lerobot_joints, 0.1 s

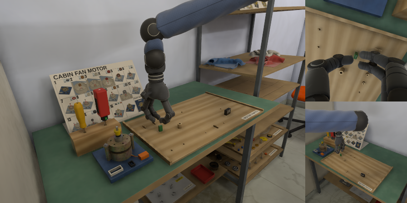R joints 80 29 -103 92 -73 -9 140, 764 -123 61, -1 0 -100, 98 21 -1, 12, tips 0 -18 158, 15 17 160, -15 16 160. Torso joints 903. Base. Camera 193 266 445, 78 -50 -39, -56 -82 -7
{"j1.pos": 80.1, "j2.pos": 29.4, "j3.pos": -102.7, "j4.pos": 92.0, "j5.pos": -72.7, "j6.pos": -9.1, "j7.pos": 139.8, "grip.pos": 8, "thumb_x.pos": 0.0, "thumb_y.pos": -18.1, "thumb_z.pos": 158.2, "index_x.pos": 15.2, "index_y.pos": 17.0, "index_z.pos": 160.1, "middle_x.pos": -15.2, "middle_y.pos": 16.1, "middle_z.pos": 159.7, "t1.pos": 903.0, "forward.pos": 0.0, "left.pos": 0.0, "turn_left.pos": 0.0}

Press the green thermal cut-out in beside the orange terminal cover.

{"j1.pos": 79.0, "j2.pos": 29.2, "j3.pos": -103.0, "j4.pos": 91.1, "j5.pos": -71.8, "j6.pos": -9.9, "j7.pos": 139.0, "grip.pos": 7, "thumb_x.pos": 0.0, "thumb_y.pos": -18.1, "thumb_z.pos": 159.3, "index_x.pos": 15.2, "index_y.pos": 16.5, "index_z.pos": 159.9, "middle_x.pos": -15.2, "middle_y.pos": 15.3, "middle_z.pos": 159.4, "t1.pos": 903.0, "forward.pos": 0.0, "left.pos": 0.0, "turn_left.pos": 0.0}
